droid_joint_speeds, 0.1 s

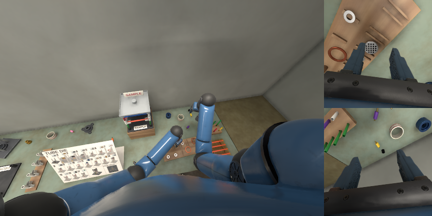R joints 17 8 121 0 -112 7, 485 -340 253, 28 -8 -96, 40 92 4, 73. L joints -53 16 77 0 -90 -6, 358 -160 67, 3 -4 -100, 86 50 0, 50. Torso joints 785. Base. Camera 103 -14 902, 58 -11 -81, -19 -98 0

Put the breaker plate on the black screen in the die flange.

[0.00, 0.00, 0.00, 0.00, 0.00, 0.00, 0.23, -0.02, 0.02, -0.04, -0.01, 0.01, -0.02, 0.47, 0.000, 0.000, 0.000, 0.00]
